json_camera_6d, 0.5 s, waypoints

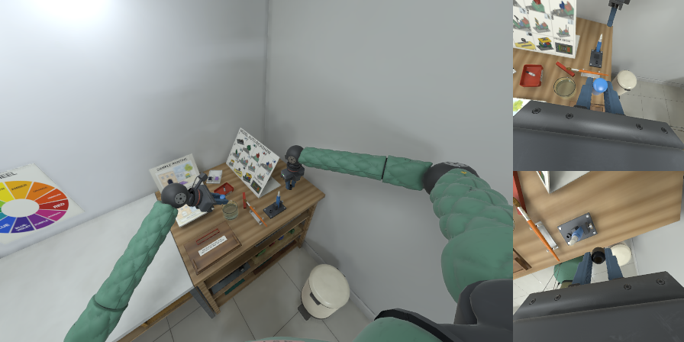R 179 79 997, 0 73 68, 89 -32 33, 24. L -139 119 794, 66 17 73, 54 58 -62, 21. Base. Camera 930, 0 -73 -68
{"right": {"position": [0.179, 0.079, 0.997], "rotation": [-0.460, -0.607, 0.648, 0.888, -0.317, 0.334], "gripper": 0.024}, "left": {"position": [-0.139, 0.119, 0.794], "rotation": [0.524, -0.801, -0.290, 0.538, 0.575, -0.617], "gripper": 0.021}, "base": [0.000, 0.000, 0.000]}

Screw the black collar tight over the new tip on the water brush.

{"right": {"position": [0.124, 0.085, 0.997], "rotation": [-0.636, -0.526, 0.564, 0.771, -0.436, 0.464], "gripper": 0.014}, "left": {"position": [-0.139, 0.119, 0.794], "rotation": [0.524, -0.801, -0.290, 0.538, 0.575, -0.617], "gripper": 0.012}, "base": [0.000, 0.000, 0.000]}
